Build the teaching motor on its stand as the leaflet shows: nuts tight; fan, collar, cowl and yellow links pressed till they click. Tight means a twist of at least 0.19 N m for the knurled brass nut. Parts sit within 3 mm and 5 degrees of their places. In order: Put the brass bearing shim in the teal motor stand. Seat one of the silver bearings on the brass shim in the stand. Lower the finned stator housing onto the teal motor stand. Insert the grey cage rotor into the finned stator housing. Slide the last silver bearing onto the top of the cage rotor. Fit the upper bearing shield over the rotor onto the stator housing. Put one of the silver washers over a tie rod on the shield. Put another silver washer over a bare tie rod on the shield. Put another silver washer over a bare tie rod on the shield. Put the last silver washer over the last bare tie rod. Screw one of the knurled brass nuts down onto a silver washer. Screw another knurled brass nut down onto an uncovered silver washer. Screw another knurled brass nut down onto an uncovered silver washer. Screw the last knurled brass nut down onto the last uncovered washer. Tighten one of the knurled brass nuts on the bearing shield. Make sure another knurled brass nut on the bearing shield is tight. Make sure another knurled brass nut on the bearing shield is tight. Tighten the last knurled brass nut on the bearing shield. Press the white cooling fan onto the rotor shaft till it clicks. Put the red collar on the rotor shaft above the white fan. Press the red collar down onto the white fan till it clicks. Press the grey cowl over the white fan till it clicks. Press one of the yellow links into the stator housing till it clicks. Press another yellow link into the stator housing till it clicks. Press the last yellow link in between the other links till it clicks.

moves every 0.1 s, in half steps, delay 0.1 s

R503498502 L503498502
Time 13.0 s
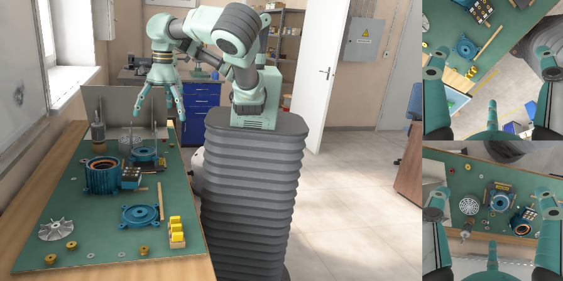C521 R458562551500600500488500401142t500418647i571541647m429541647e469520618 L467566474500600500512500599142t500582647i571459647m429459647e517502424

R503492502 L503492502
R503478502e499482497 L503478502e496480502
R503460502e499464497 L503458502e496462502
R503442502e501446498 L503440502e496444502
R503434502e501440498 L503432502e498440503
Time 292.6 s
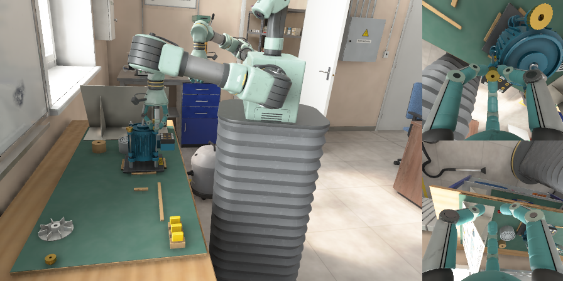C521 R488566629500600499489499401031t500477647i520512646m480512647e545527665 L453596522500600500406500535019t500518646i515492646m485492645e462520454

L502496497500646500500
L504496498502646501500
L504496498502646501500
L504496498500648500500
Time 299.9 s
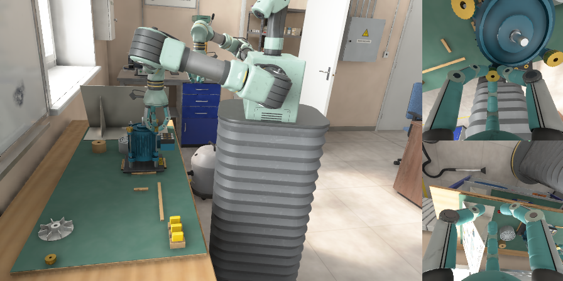C521 R488566629500600499489499401031t500477647i520512646m480512647e545527665 L453596522500600500467500594017t500517645i514492646m485491646e462517455

L504496498500590500500
L504496498502588501500
L505496496500588500500
L505496496500584500500
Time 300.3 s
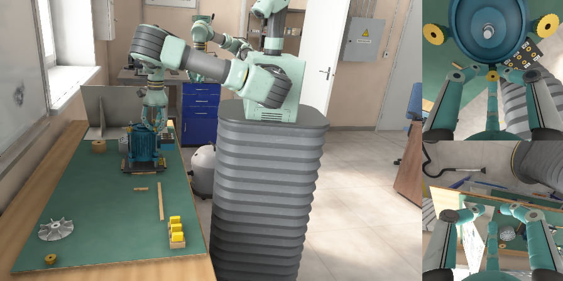C521 R488566629500600499489499401031t500477647i520512646m480512647e545527665 L453596522500600500518500598017t500517645i514492646m485492646e463515455

L505496496500574500500i475512483
L505496496500562500500
L505496496500554500500
L505496496500552500500
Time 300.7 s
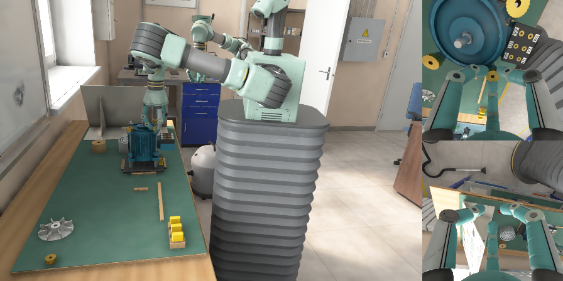C521 R488566629500600499489499401031t500477647i520512646m480512647e545527665 L453596522500600500561500580017t500517645i514491646m485492646e463514456

L505496496500550500500
L503496495500550500500
L503496495500550500500i477515484m527511483
L503496495500550500500
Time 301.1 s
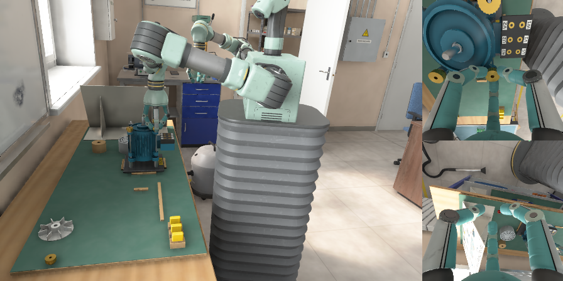C521 R488566629500600499489499401031t500477647i520512646m480512647e545527665 L453596522500600500581500558017t500516645i512489646m484494645e463513456

L502496497500550500500t500483491i479517484m527508484
L502496497500550500500t500489495i486515490m521502490
L502496497500550500500t500487494i484517488m523502489
L502496497500550500500t500485492i482519486m526503486
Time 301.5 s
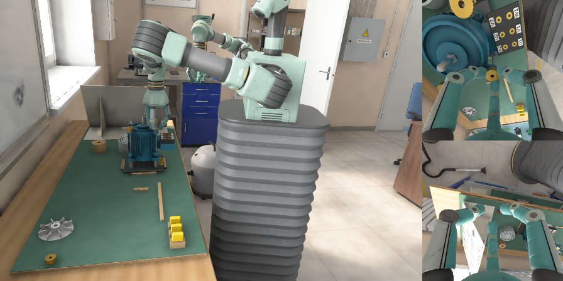C521 R488566629500600499489499401031t500477647i520512646m480512647e545527665 L453596522500600500593500536017t500517645i512488646m484496645e464513456

L503496499500550500500t499482491i479521483m528504484
L503496499500550500500m529504484
L503496499500550500500t499483491i480523483m529503484
L501496498500548500500t499483491i481524483m530502484
